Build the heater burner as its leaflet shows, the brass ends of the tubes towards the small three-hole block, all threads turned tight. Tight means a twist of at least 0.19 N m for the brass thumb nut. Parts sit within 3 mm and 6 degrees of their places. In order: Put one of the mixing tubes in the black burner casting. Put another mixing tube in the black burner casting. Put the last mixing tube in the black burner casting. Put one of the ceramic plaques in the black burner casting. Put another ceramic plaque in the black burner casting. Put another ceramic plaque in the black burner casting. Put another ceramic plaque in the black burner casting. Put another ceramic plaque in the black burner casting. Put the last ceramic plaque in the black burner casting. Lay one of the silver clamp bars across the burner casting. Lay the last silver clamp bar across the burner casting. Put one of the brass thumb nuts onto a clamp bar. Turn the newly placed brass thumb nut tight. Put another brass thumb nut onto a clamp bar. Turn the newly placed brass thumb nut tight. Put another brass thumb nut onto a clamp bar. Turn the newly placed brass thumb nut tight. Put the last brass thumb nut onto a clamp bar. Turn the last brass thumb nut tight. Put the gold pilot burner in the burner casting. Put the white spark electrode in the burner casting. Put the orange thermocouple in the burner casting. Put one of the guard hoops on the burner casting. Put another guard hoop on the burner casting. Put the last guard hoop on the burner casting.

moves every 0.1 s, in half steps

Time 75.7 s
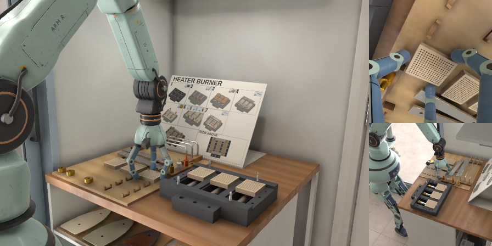C514 R478592485500600500416500554070t500457647i538522647m462521646e454460440

hold
Rt500505500i495498500m504498500
hold
Rt500506500i496497500m504498500
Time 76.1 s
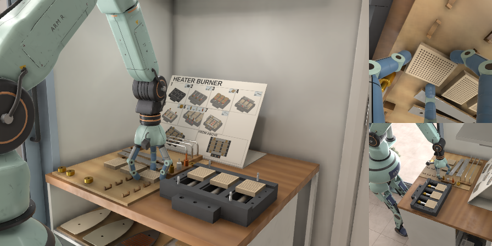C514 R478592485500600500416500554065t500460647i535520647m465520646e454459440

Rt500504500i496497500m504498501
Rt500503499i497498499m503499500
Rt500505498i492496498m507496498
Rt500509498i488494497m511494497
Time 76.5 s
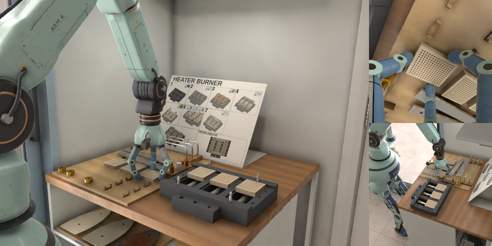C514 R478592485500600500416500554060t500463646i533519647m466519647e454459440

Rt500509498i488494497m512494497
hold
Rt500505498i488496497m512495497
hold
Rm512496497
